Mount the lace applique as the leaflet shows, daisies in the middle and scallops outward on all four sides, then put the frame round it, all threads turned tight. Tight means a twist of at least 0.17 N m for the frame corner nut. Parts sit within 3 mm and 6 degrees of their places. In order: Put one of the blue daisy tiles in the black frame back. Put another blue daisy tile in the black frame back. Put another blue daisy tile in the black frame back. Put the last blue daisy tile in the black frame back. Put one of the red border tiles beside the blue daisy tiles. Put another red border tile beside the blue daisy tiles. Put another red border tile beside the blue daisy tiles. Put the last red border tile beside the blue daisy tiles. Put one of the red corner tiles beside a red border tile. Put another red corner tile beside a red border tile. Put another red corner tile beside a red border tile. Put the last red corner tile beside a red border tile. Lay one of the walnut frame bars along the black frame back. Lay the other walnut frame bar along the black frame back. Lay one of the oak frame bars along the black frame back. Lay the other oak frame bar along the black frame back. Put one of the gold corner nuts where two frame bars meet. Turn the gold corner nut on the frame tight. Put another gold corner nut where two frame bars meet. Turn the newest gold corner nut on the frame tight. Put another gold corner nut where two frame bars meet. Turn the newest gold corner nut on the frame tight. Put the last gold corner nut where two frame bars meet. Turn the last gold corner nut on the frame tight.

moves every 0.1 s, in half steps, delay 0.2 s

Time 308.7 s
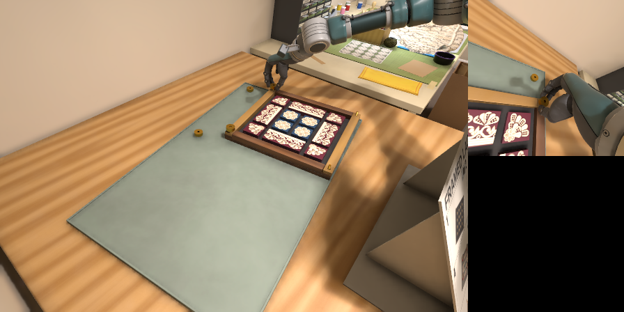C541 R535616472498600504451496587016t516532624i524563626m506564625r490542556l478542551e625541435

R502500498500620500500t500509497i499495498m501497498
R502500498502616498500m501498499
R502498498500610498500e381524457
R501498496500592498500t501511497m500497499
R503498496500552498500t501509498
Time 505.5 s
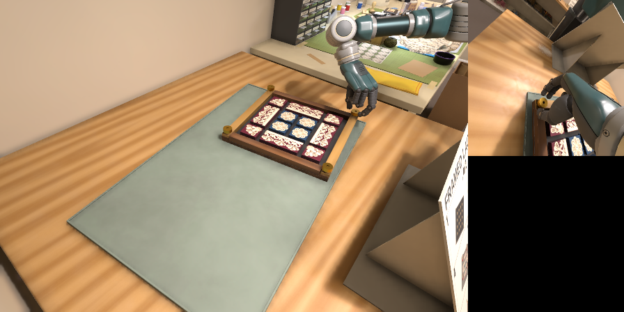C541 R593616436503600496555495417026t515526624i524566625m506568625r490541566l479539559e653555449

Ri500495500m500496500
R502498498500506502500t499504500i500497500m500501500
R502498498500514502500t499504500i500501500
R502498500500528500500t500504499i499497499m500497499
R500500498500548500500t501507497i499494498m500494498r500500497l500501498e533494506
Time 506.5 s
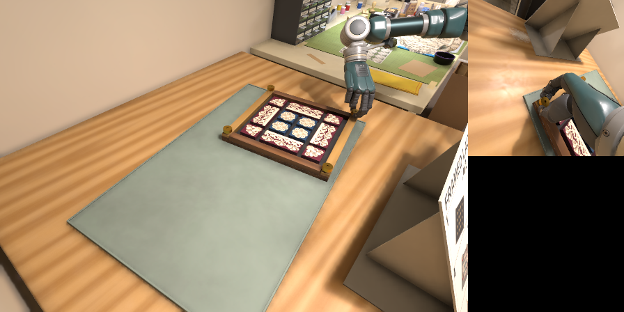C541 R593616436501600496492496400017t515532624i524562625m506565625r490541562l479540556e672554450

R502498500500610502500i498492498m500492498r500500497l500500498
R500500500502596502500l500501498
R500500500502580500500r500501498l500501498
R500500502500570500500
R502500502502566502500
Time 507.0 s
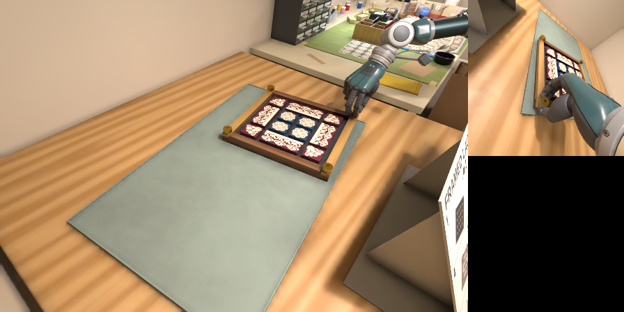C541 R594616435497600498414496449016t516532624i524562625m507565625r490541558l479541553e694548447

R502500500502564500500r499501499l500501499
R502502500502564500500
R502502500502564500500
R502502500502568500500r500501499
R502502500502574498500
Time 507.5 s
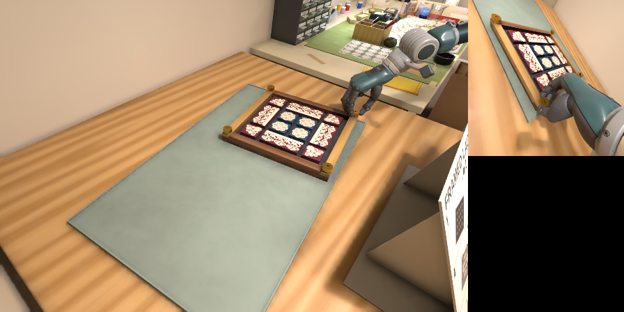C541 R593616435496600500400496507016t517532624i524562626m507564625r490542557l478542551e698547446

R502502500502580498500
R500502498504594497500
R500502498504606497500e407544516
R500502498502612500500
R500500498502604498500
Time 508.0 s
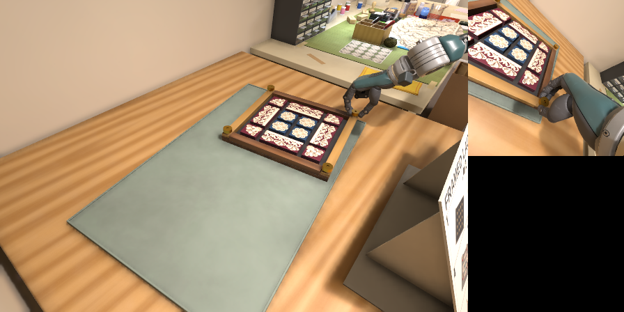C541 R593616435497600502432496574016t516532624i524562625m507564625r490543556l478542551e684556448

R501500496504564497500
hold
R504500497500504498500
R504500497
hold
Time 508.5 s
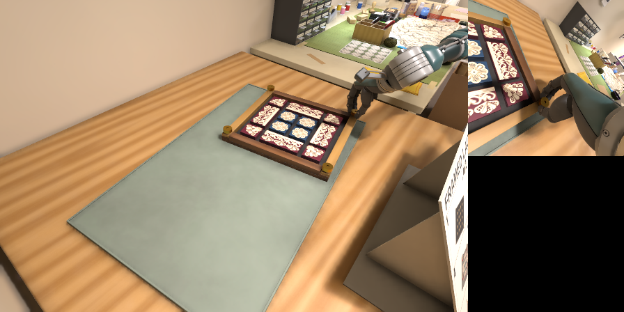C541 R593616435499600505485495599016t516531624i524561625m507564625r490543556l478542551e670563448

R504500497502496498500t500509497i499496498m500496498
R504496497502488498500t500503500i500499500m500499500
R504492497500472500500t500499500i500501500m500501500
R504484499498434500500t500499500m500501500
R502478500500400500500t499498500i500501500m500502500e607438500
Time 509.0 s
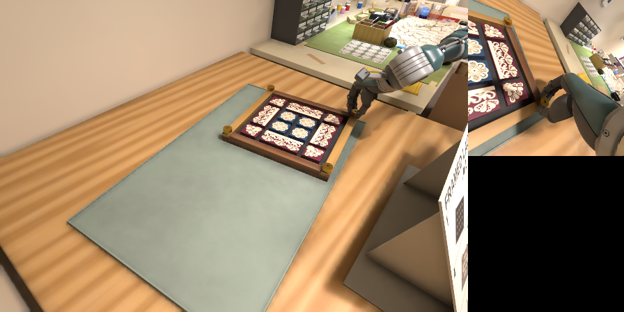C541 R593616435499600504479496598018t517531624i524563626m507564626r490543556l478542551e672562448

R502482500500386500500t499498500i500502500m500503500
R502492500500386500500t499495500i500506500m500505500r500499502l500499501
R500496500500402502500r500499504l501498503
R500496500499420504500r500499503l501498506
R500496500499430504500r500499506l500500504
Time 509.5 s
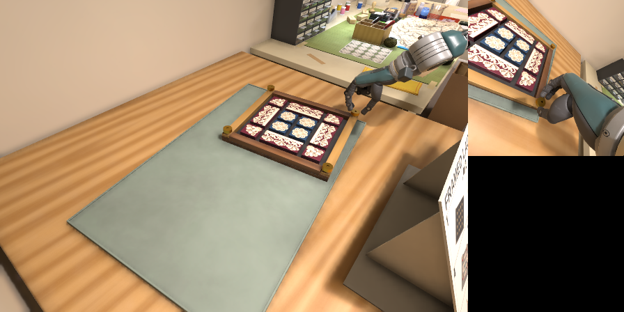C541 R594613435498600502411497546028t516526624i524568626m507569626r490542557l478541552e696549446

R500496502500434502500l500500502
R498496500500436502500t499499500r500499505l500500502
R498498500500436502500r500500502e487494506
R500498498500434502500r500500502
R500496498500428500500l501500501
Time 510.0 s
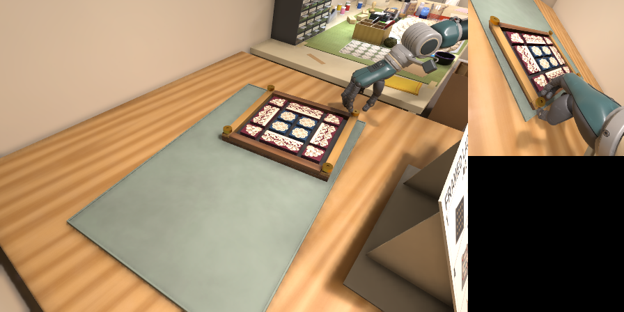C541 R594613436497600499401497484031t515524624i524570626m507570626r490540565l478540557e698546446

R499498496498418500500
R497498496498410502500e434512517
R497498496500398502500l500499501
R498496498500388500500
R497498496500382500500
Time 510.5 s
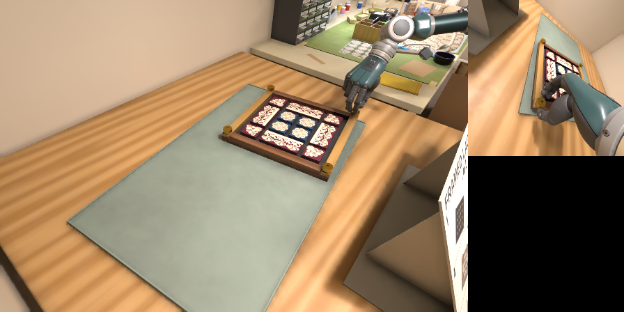C541 R593613436497600497438496422032t515523624i524570626m507570626r490540566l479540559e683549450

R497500496500382500500e385508501
R499500496502382500500
R499498496502392500500
R502498498502434498500
R502500498502476498500
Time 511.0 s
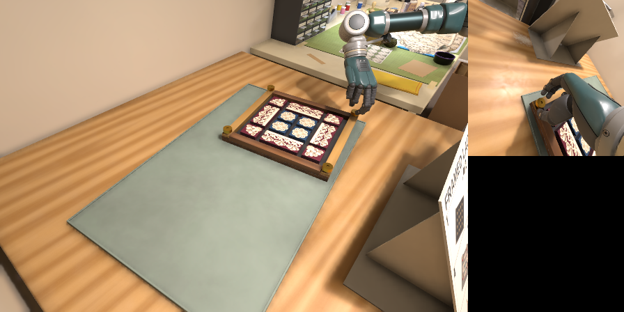C541 R593612436501600495539495408032t515523624i524570626m507570626r490540566l478539559e655552450

hold
R502500498
hold
Rt500501500i500498500m500499500
R500508498t500505500i500494500m500494500
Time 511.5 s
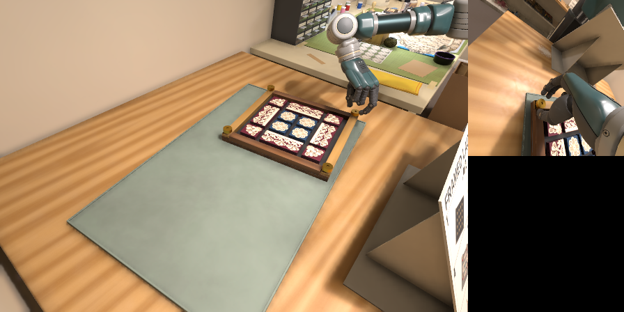C541 R593612436503600496556495417032t515523624i524570626m507570626r490540566l478539559e653552449

R500522498i500494500
R500522498t500505500i500494500m500494500
Rt500504500i500494500
Rt500504500i499499499m500500499
R502500500t500502500
R500500500502504500500t501505498i499494498m500495498r500500499
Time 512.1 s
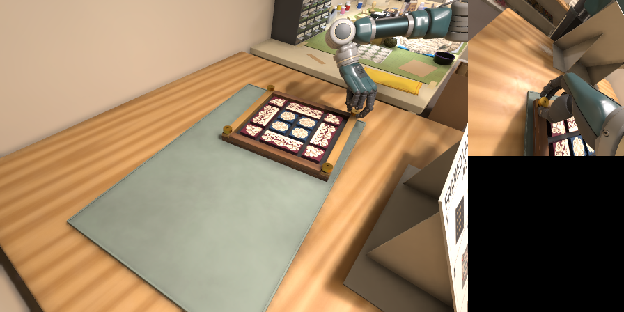C541 R593616436503600496556495417019t515530625i525563626m507564626r490540566l478539559e652554449

R502500498502510500500t501509497i499490498m499492498r500500497l501501498
R502498498500522500500t501513496i499488497m499490497
R500498500500540502500t502513496i498490497r500500497l501500497e529494506
R500498500500566502500r500500497l500500498
R502498500500592500500i498492498r500500497l500500498
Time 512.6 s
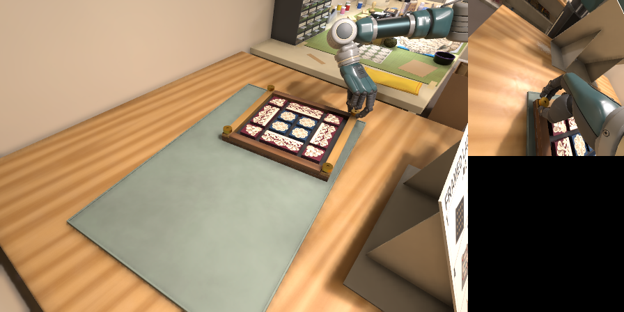C541 R593616436503600496546495411016t514531624i525561625m506563625r490540564l479540558e656553449

R502498500500608500500r500500497l500500498
R502498500502614500500e609488498
R502498502502614502500i498491497r500501497l501501498
R502500502500614502500
R502500502500604502500t500512497i498490497r500501498l500501498
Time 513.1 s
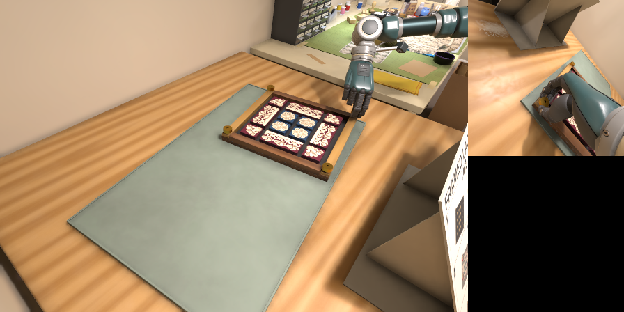C541 R593616436500600497460497408016t515532624i524562626m506563625r490540560l479540554e681551450

R502500502500586502500
R502500502502574500500
R502500502502570500500r499501499l500501499
R502500500502566502500
R502500500500562502500
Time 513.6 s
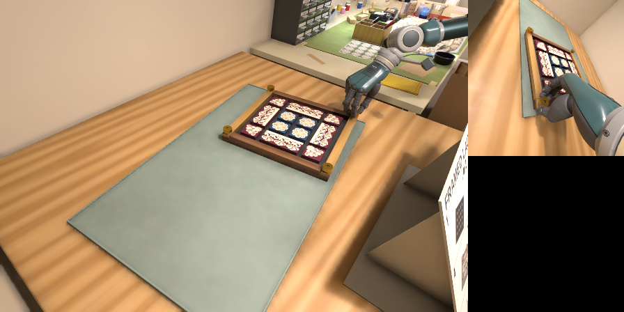C541 R593616435497600499406497467016t516532624i525563626m506563625r490541557l479541552e696547446

R502500500500562500500m500493498r500501499
R502500500502566498500
R502500500502572500500
R502502500502576500500
R502502498502586500500e447522513
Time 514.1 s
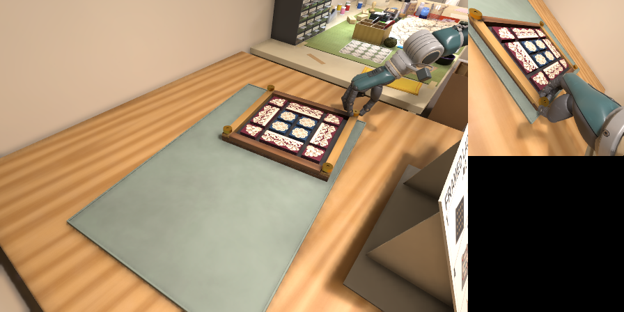C541 R593616435497600501403497525016t516532624i525562626m506563625r490543556l478542551e697549446

R500500498502602500500
R500500498502612500500
R500500498502614498500t499513496m500494498
R501500496502584498500
R501500496502540498500
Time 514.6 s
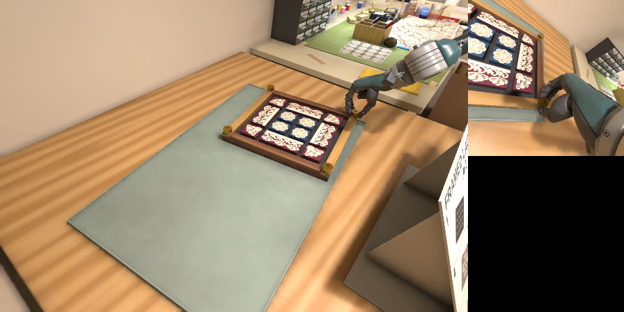C541 R593616435497600503458496591016t516531624i525561626m506562625r490543556l478542551e675559449

hold
hold
R504496497500488498500t500510497i499494498m500496498
R504492497500472498500t500503499i500498499m500499499
R504484499500436500500t500499500i500501500m500501500e569458505
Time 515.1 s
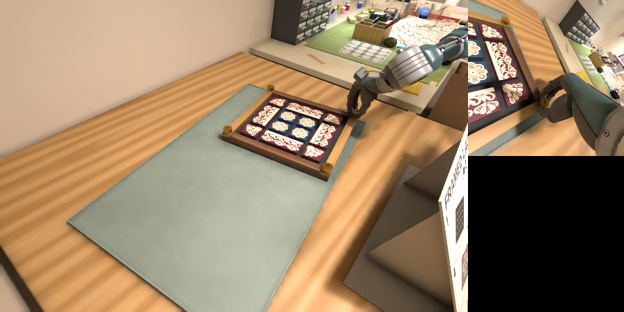C541 R593616435499600504485496599016t514531624i525561626m506562626r490543556l478542551e670562448

R502476500500402502500t499498500m500501500e607440500
R504480497500386502500t499498500i499502500m500502500e619442488
R504490497500386500500t500498500i500502500m500503500e605448482
R500496500500400502500t500494500i500508500m500507500r500500503l501498502e570460483
R498496500499418504500t501495500i499507500r500499504l500499503
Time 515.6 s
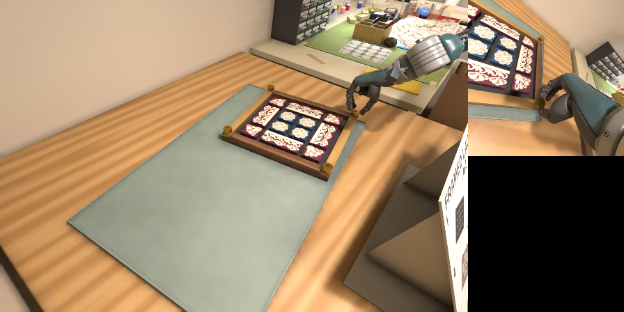C541 R594613435498600503423497563021t514528624i524563626m506564626r490543556l478542551e693549447

R500496500498428502500r500498507l500498505
R500494500500432502500r500499504l500499504
R498496500500434502500r500501503l500500502
R498496500500436502500r500500502l501500502
R500498498498436502500r500500502
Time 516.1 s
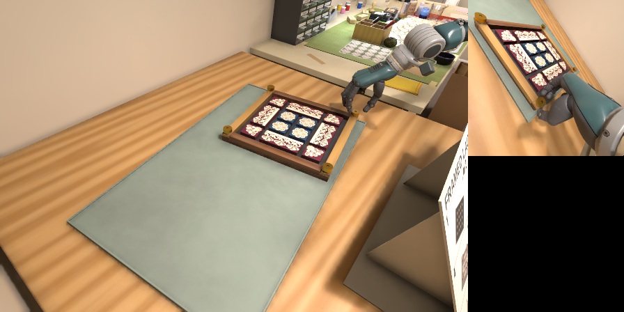C541 R594613436497600500400497497032t515523624i524571626m506571626r490541563l478539557e698545446

R500498498498430502500l500500502
R500498498500422502500r500499501l500500502e453504514
R497498496500414500500r500499501
R497496496500402500500r500499501
R497498496500390500500
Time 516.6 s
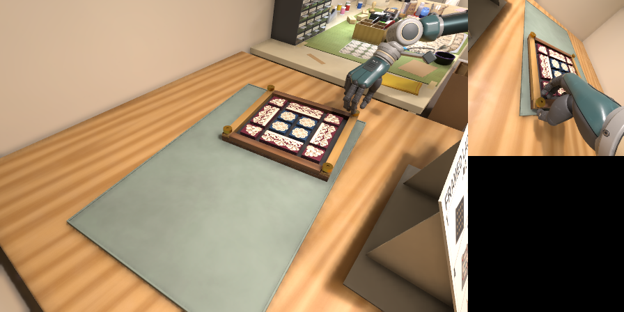C541 R594613436497600498423496437033t515523624i524571626m506571626r490541565l478539559e688547449

R497498496500384500500e390518509
R499500496500382500500
R499500496500380500500e388506495
R499500496500386498500
R500498498502426498500
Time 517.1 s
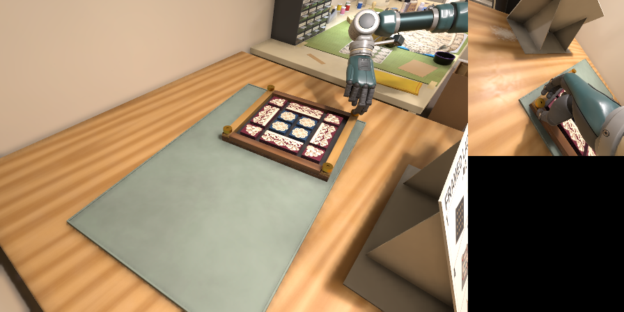C541 R593612436500600496504496400033t515523624i524571626m506571626r490540566l478539560e667551451

R502500498502470498500
R504500499502494500500
hold
hold
hold
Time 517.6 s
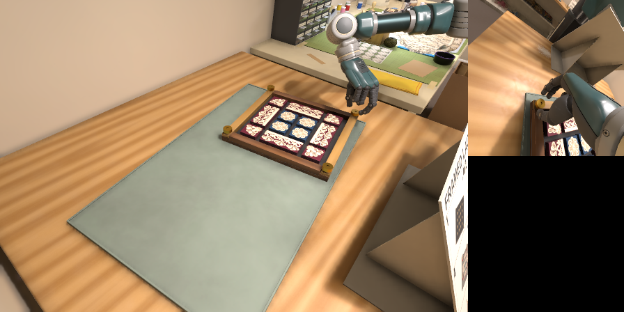C541 R593612436502600496556495417033t515523624i524571626m506571626r490540566l478539560e653551449

R500514498t500505500i500494500m500494500
R502526500
R502520500t500505500i500493500m500494500e494504499
Rt500504500i500493500m500494500
Rt500504500i500493499m500499499
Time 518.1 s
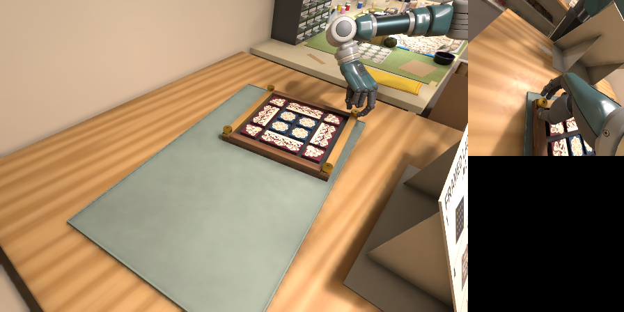C541 R593615436503600496556495417025t515526624i524566626m506566626r490540566l478539560e653552449

Rt500504500i500498499
R500500500502506500500t500502500
R500500500502514500500t500504499i499494499m500494499l500500499
R500498498500530500500t501508498i498490498m500491498r500500497l500500497
R500498500500548500500t501512496i498488497m500489497l501500497
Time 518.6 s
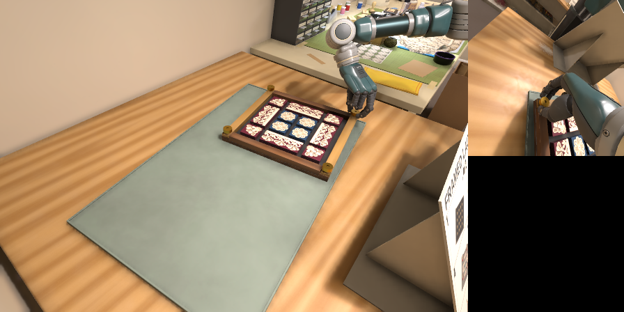C541 R593616437503600496555496416019t515531625i524563626m506566626r490540566l478539560e653552449

R500498500500576502500i498490497r500500497e564500508
R500498500502600502500t501512496r500500497l501501498
R500498500502612502500l501501498
R500498502500614502500r500500497l500500498e607482498
R500498502500616502500r500500497l500500498
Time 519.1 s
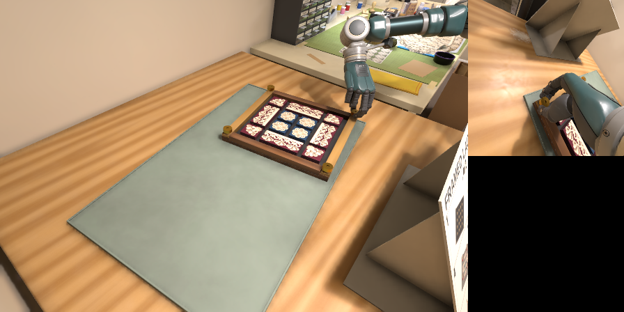C541 R594616436501600496492496400015t515532624i524561626m506565626r490540561l479540556e672552450

R500498502502612502500
R501500504502596502500r500501498l500501498
R501500504500580502500
R502500502500572500500
R502500500502568500500m499492496r500501499l500501498
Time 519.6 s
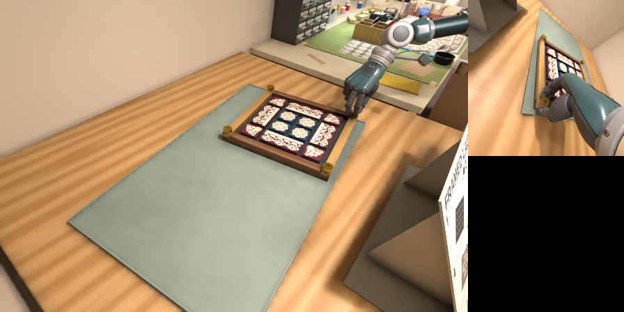C541 R593616436497600498414497448015t516532624i524561626m506564626r490540558l479541553e693547447

R502500500502564502500
R502500500502562502500
R502500500502564500500m500493497r499501499
R502500500502568498500
R502500500502574500500
